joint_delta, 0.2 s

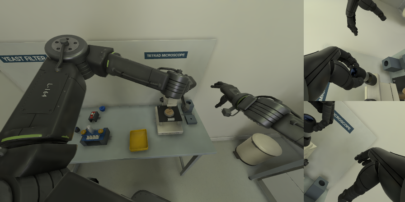R joints 70 58 -68 122 29 -48 59, 577 -142 323, 52 22 -82, 77 29 57, 81, tips 12 -10 103, 17 89 104, 3 90 105, -11 90 102, -24 88 86. L joints 114 27 -107 117 42 -65 59, 547 5 343, 53 20 -82, -69 66 -29, 23, tips 13 -21 104, 19 -57 105, 5 -56 105, -9 -36 47, -18 -35 43. Torso joints 781. Base. Camera 133 25 637, 69 23 -68, 32 -95 0

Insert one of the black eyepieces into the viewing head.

R499497500499498499501500t500500500i500500500m500500500r500500500l501500500 L499504499501498501499485t501486496i499507498m500508497r500501500l500500500 B500500500
